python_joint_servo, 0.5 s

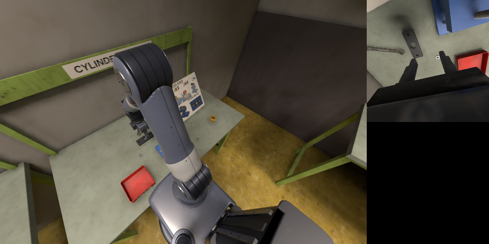R joints 0 31 101 0 47 -89, 455 0 170, 1 -1 -100, -100 1 -1, 55. Torso joints 541. Base. Camera -3 102 780, 46 -42 -78, -68 -73 0
arm.servo_j([-0.002, 0.550, 1.762, -0.007, 0.821, -1.553])
arm.gripper.move(0.055)
torso.move(0.541)
base.move(0.000, 0.000, 0.000)

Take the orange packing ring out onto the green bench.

arm.servo_j([0.182, 0.236, 1.939, -0.005, 0.964, -1.738])
